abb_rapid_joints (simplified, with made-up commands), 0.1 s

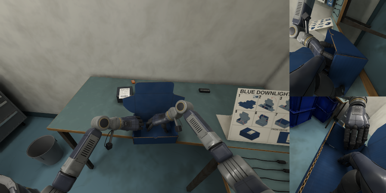R joints 17 47 -53 62 70 -75 -64, 529 -22 14, 1 2 -100, 3 100 2, 96, tips 15 -11 123, 21 104 125, 5 104 123, -12 105 122, -28 102 103. L joints 56 26 -67 92 62 -60 -88, 521 108 40, 55 -9 -83, -5 99 -14, 27, tips 15 -27 123, 21 -72 125, 4 -67 125, -13 -66 122, -28 -68 109. Torso joints 576. Base. Camera 114 9 645, 75 8 -66, 11 -99 0
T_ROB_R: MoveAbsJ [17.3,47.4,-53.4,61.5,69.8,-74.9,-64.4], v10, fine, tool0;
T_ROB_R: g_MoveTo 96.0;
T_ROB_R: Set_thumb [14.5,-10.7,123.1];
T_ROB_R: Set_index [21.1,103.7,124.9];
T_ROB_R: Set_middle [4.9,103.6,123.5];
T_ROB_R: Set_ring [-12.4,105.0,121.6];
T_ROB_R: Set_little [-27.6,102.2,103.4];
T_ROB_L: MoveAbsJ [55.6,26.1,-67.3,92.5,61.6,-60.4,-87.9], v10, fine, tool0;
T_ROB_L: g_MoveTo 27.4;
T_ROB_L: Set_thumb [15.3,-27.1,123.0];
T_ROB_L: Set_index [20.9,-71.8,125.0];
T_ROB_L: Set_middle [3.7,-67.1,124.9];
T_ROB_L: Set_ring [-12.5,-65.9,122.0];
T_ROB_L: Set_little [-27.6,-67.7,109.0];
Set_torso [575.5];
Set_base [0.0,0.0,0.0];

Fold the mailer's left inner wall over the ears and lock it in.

T_ROB_R: MoveAbsJ [16.4,47.5,-54.1,60.0,68.8,-74.7,-64.2], v80, fine, tool0;
T_ROB_R: g_MoveTo 95.5;
T_ROB_R: Set_thumb [14.6,-9.4,123.5];
T_ROB_R: Set_index [21.0,103.2,125.1];
T_ROB_R: Set_middle [3.8,104.1,125.4];
T_ROB_R: Set_ring [-12.5,105.0,121.5];
T_ROB_R: Set_little [-27.9,103.8,103.1];
T_ROB_L: MoveAbsJ [55.4,26.3,-67.1,92.4,61.8,-60.5,-87.7], v10, fine, tool0;
T_ROB_L: g_MoveTo 9.7;
T_ROB_L: Set_thumb [16.2,-36.5,121.6];
T_ROB_L: Set_index [20.9,-66.7,124.2];
T_ROB_L: Set_middle [4.2,-61.7,124.0];
T_ROB_L: Set_ring [-12.5,-64.2,122.0];
T_ROB_L: Set_little [-27.5,-66.0,109.1];
Set_base [-0.1,0.1,0.0];
